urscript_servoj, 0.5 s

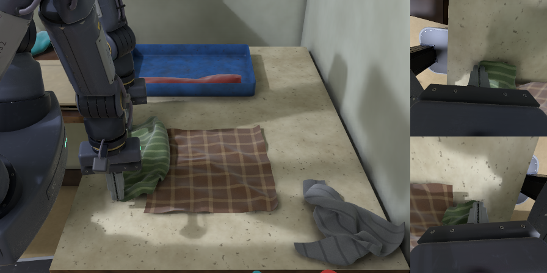R joints -23 44 4 132 -58 25 -9, 293 -70 14, 0 0 -100, -100 -3 0, 2. L joints -26 38 -23 136 -30 12 -51, 304 166 15, 1 0 -100, 100 3 1, 3. Torso joints 489. Base. Camera 398 -712 611, 9 80 -59, 99 -11 0
servoj([-0.3961, 0.7602, 0.0723, 2.3010, -1.0144, 0.4298, -0.1525]) # right
rq_move(250) # right
servoj([-0.4600, 0.6587, -0.3980, 2.3734, -0.5259, 0.2166, -0.8905]) # left
rq_move(249) # left
set_torso([0.489])
set_base([0.000, 0.000, 0.0000])

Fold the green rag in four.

servoj([-0.3419, 0.6810, 0.1535, 2.2910, -0.9095, 0.5246, -0.2459]) # right
rq_move(248) # right
servoj([-0.4292, 0.5600, -0.3406, 2.3514, -0.5099, 0.3545, -0.9407]) # left
rq_move(247) # left
